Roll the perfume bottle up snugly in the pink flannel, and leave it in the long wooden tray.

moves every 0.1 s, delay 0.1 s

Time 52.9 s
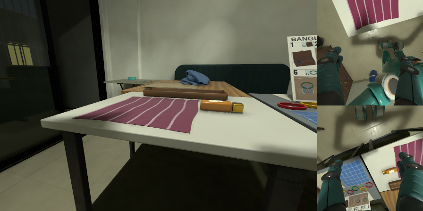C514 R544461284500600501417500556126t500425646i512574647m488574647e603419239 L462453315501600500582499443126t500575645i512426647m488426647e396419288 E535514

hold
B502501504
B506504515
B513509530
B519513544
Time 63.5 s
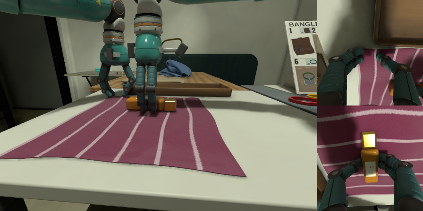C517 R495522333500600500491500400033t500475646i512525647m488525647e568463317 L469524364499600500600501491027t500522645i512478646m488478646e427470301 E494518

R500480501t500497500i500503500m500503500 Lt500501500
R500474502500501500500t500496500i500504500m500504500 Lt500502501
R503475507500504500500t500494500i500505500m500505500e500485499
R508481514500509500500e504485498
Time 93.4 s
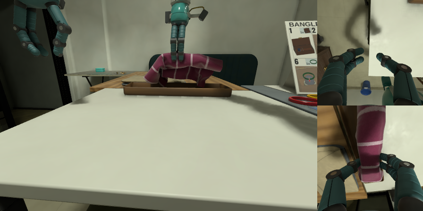C517 R516496379500600502478502402038t500473645i512528647m488527646e557451316 L438493339501600500600499491028t500523646i512478647m488478646e391451282 E494518

R500527503501492500500
R501528503501488500500
R501527505501488500500
R500525508501491500500
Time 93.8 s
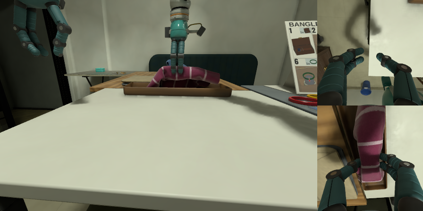C517 R516507381501600503485503401038t500473645i512528647m488527646e557457317 L438493339501600500600499491028t500523646i512478647m488478646e391451282 E494518

R500523510501495500500
R500520510501498500500
R501517509
R501510506501500500500
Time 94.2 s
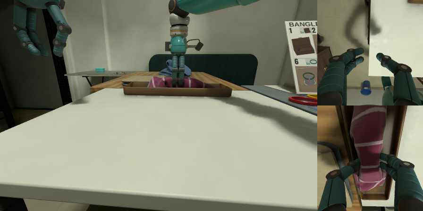C517 R516517385500600504494504400038t500473645i512528647m488527646e553463317 L438493339501600500600499491028t500523646i512478647m488478646e391451282 E494518

Rt500515496
R501502501t500515496m500487497
hold
hold
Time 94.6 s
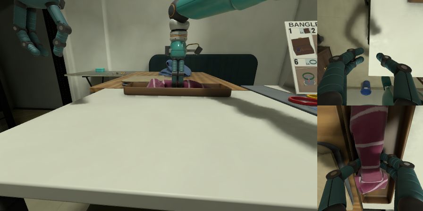C517 R516519387500600505495505400038t500473645i512528647m488528647e551464317 L438493339501600500600499491028t500523646i512478647m488478646e391451282 E494518

hold
R500500501t500509498i500491498m500491498
R500495501t500499500i500500499m500500499
R500489500t500492501i500506500m500506500
R501480500t500491501i500507500m500507500
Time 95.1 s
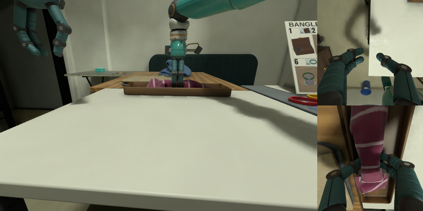C517 R516519387500600505494505400039t500473645i512528647m488528647e550463317 L438493339501600500600499491028t500523646i512478647m488478646e391451282 E494518

R500473499t500491500i500507500m500507500
R499471495t500496500i500503500m500503500
R499472490e516483500
R499470481
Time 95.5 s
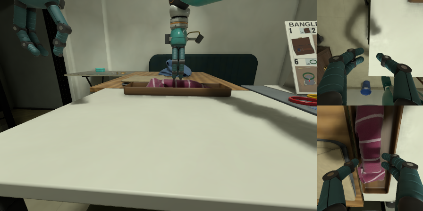C517 R516509386500600505494505400055t500463645i512535647m488535647e551458317 L438493339501600500600499491028t500523646i512478647m488478646e391451282 E494518

R498468471
R497468465
R497471463
R498476468
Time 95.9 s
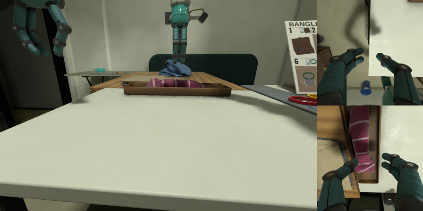C517 R516495375500600506494506400054t500464645i512535647m488535647e565451316 L438493339501600500600499491028t500523646i512478647m488478646e391451282 E494518

R498482476
R499491487
R499497496
hold
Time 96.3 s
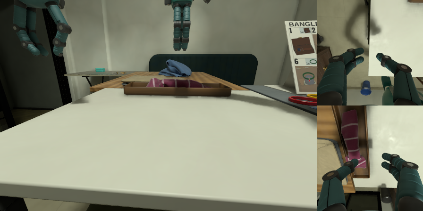C517 R515487364500600506494506400054t500464645i512535647m488535647e572448315 L438493339501600500600499491028t500523646i512478647m488478646e391451282 E494518

hold
hold
hold
hold
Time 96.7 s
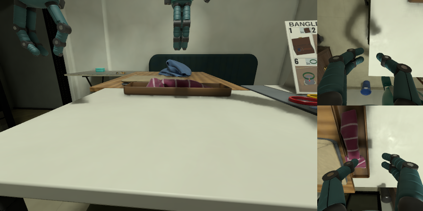C517 R515487364500600505494505400054t500464645i512535647m488535647e571448315 L438493339501600500600499491028t500523646i512478647m488478646e391451282 E494518

hold
hold
hold
hold
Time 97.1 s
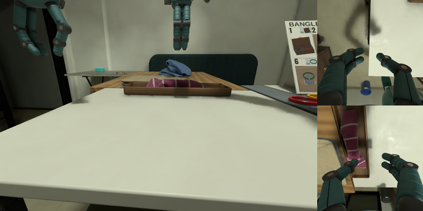C517 R515487364500600505494505400054t500464645i512535647m488535647e571448315 L438493339501600500600499491028t500523646i512478647m488478646e391451282 E494518

hold
hold
hold
hold
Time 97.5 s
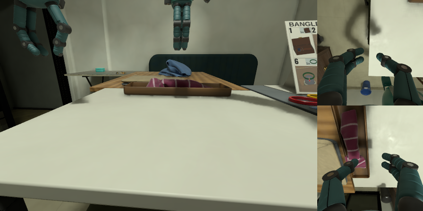C517 R515487364500600505494505400054t500464645i512535647m488535647e571448315 L438493339501600500600499491028t500523646i512478647m488478646e391451282 E494518

done
